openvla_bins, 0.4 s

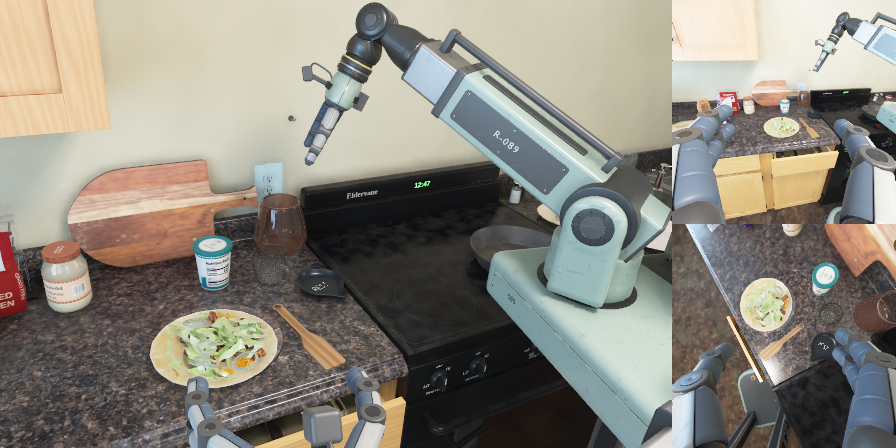R -42 -139 1013, -46 84 29, 1 -33 94, 112, tips 0 -66 146, 12 64 147, -12 64 147. L -43 136 438, -30 -37 88, 95 -5 30, 113, tips 0 66 146, 12 -64 147, -12 -64 147. Camera 707, 5 -89 -45

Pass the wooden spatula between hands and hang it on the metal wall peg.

110 146 146 126 149 140 175 128 134 128 128 116 128 128 116 128 92 125 174 97 127 108 178 128 122 128 128 139 128 128 139 128
